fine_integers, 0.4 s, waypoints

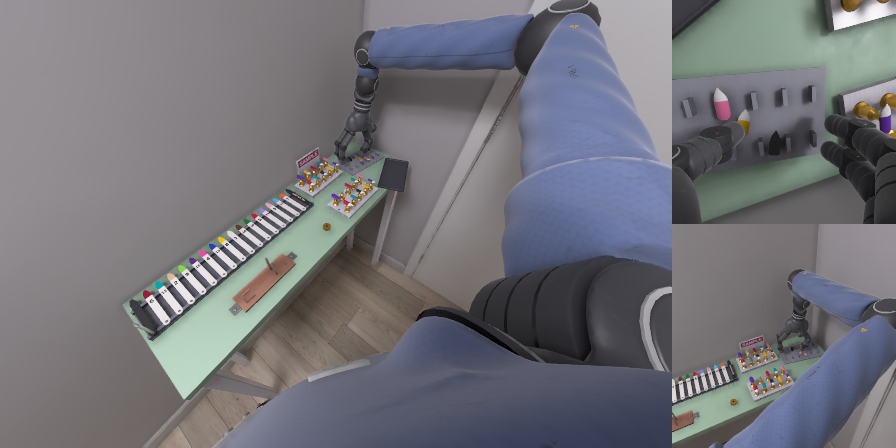R 837 -440 40, -2 16 -99, -14 98 16, 81, tips 0 -52 177, 15 51 178, -15 51 178. Base. Camera 127 -39 572, 58 -27 -77, -42 -91 0
83727,-43996,3976,2200,-31103,-2541,8056,0,-5240,17659,1517,5069,17807,-1517,5066,17785,0,0,0

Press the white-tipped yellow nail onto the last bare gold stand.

84174,-43982,3776,713,-31271,-2695,7984,0,-5155,17662,1517,5058,17815,-1517,5089,17789,-7,25,1
